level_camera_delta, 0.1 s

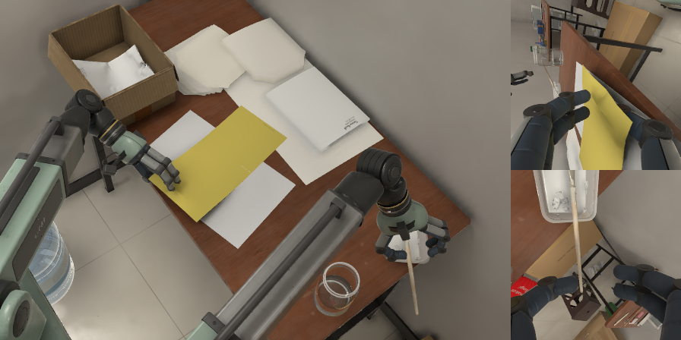R 396 1007 461, 50 82 -26, 86 -50 6, 38, tips 0 -28 130, 12 27 130, -12 27 130. L -105 1112 662, 75 48 -45, -43 88 22, 14, tips 0 17 145, 12 -15 147, -12 -15 146. Camera 1155, 7 84 53, 100 -8 0

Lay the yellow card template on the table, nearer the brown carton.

R498536493500500500501t500500500i500500500m500500500 L463484503500498500501t500500500i500499500m500499501
